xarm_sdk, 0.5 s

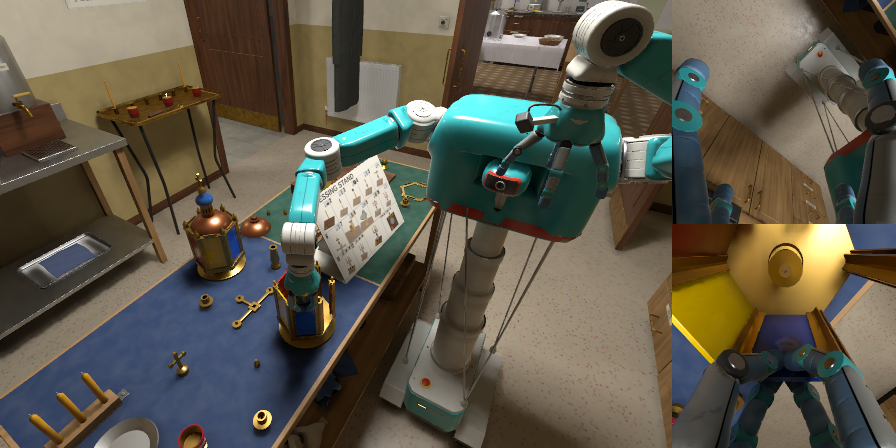R 571 -341 967, 1 -2 -100, 17 98 -1, 3, tips 0 -8 123, 8 0 122, 0 8 123, -8 0 122. L 413 67 1359, 0 0 -100, 0 -100 0, 126, tips 0 73 123, 73 0 123, 0 -73 123, -73 0 123. Base. Camera 1019 20 1645, -69 -41 -60, -51 86 -1
right.set_servo_cartesian([570.6, -340.6, 966.8, -179.2, 0.6, 170.0])
right.set_gripper_position(22)
right.move_thumb(0.0, -8.4, 122.5)
right.move_index(8.4, 0.0, 122.4)
right.move_middle(0.0, 8.3, 122.6)
right.move_ring(-8.4, 0.0, 122.3)
left.set_servo_cartesian([413.3, 67.1, 1358.8, 179.9, 0.1, 0.0])
left.set_gripper_position(850)
left.move_thumb(0.0, 72.7, 123.1)
left.move_index(72.8, 0.0, 123.1)
left.move_middle(0.0, -72.8, 123.1)
left.move_ring(-72.8, 0.0, 123.1)
base.move(0.0, 0.0, 0.0)

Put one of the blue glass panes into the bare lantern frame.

right.set_servo_cartesian([571.5, -340.5, 966.3, -179.2, 0.6, 170.0])
right.set_gripper_position(47)
right.move_thumb(0.0, -10.8, 122.8)
right.move_index(11.0, 0.0, 122.7)
right.move_middle(0.0, 10.8, 123.0)
right.move_ring(-11.0, 0.0, 122.6)
left.set_servo_cartesian([413.9, 67.1, 1358.6, 179.9, 0.1, 0.0])
